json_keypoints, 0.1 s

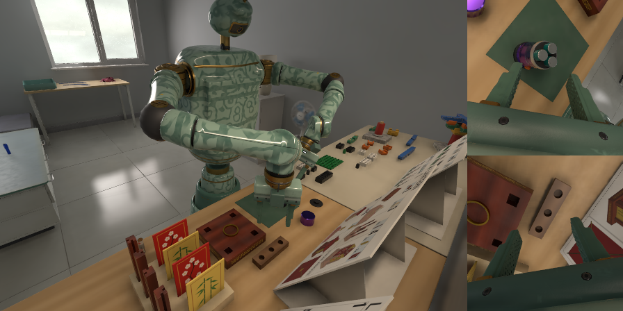R 556 -231 119, 0 0 -100, 77 64 0, 64. L 434 -8 105, -13 -56 -82, -83 -40 40, 58. Base. Camera 825 -609 533, -67 59 -45, 66 76 1
{"right": {"points": [555.9, -231.3, 238.8, 523.3, -257.5, 118.8, 587.8, -204.3, 118.8]}, "left": {"points": [449.5, 58.2, 203.7, 402.0, -23.9, 120.5, 466.5, 7.0, 89.6]}, "base": [0.0, 0.0, 0.000]}

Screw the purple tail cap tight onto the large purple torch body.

{"right": {"points": [557.0, -190.2, 233.5, 524.3, -216.5, 113.5, 588.8, -163.2, 113.4]}, "left": {"points": [452.6, 76.5, 184.7, 399.8, -11.9, 110.4, 472.7, 10.6, 78.0]}}
